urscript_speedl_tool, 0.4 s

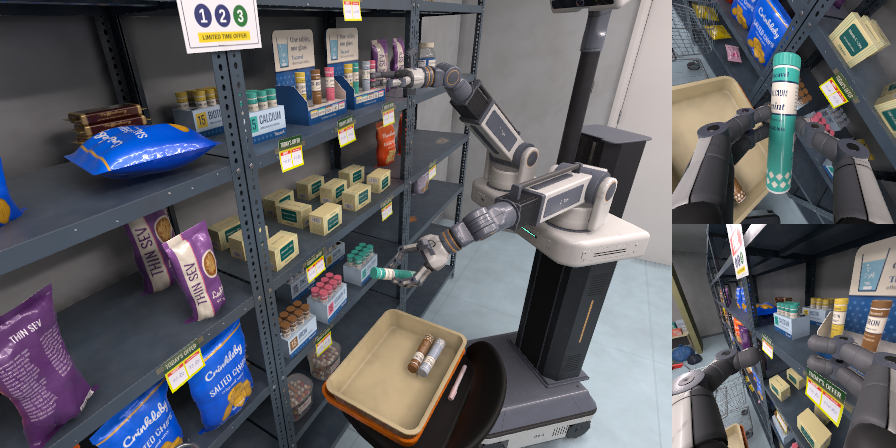R 106 130 1144, -92 0 -39, -39 0 92, 46, tips 0 -32 130, 12 31 130, -12 31 130. L 134 573 842, -79 61 11, -24 -47 85, 23, tips 0 19 145, 12 -20 146, -12 -21 146. Camera 1657, -2 45 89, 100 4 0

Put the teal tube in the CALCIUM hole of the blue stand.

speedl(in_tool([0.000, 0.000, 0.000, 0.00, 0.00, 0.00]), a=5) # right
rq_move(161) # right
set_thumb([0.000, 0.000, 0.000]) # right
set_index([0.000, 0.000, 0.000]) # right
set_middle([0.000, 0.000, 0.000]) # right
speedl(in_tool([0.067, 0.180, -0.068, -0.63, 0.17, 0.29]), a=5) # left
rq_move(240) # left
set_thumb([0.000, 0.000, 0.000]) # left
set_index([0.000, 0.000, 0.000]) # left
set_middle([0.000, 0.000, 0.000]) # left
